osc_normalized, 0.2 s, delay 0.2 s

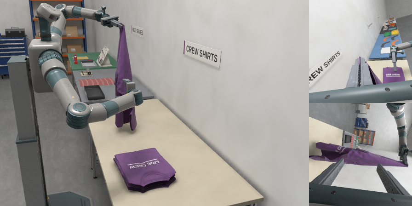R 484 -226 1247, 0 100 -10, 0 10 100, 102. L 553 140 1591, 44 -87 -23, -90 -40 -17, 3. Base. Camera 111 -1885 1750, 30 89 -33, 95 -32 1

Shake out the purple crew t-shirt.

[0.000, 0.000, 0.000, 0.000, 0.000, 0.000, -0.59, 0.000, 0.000, 0.000, 0.000, 0.000, 0.000, 0.93, 0.000, 0.000, 0.000]
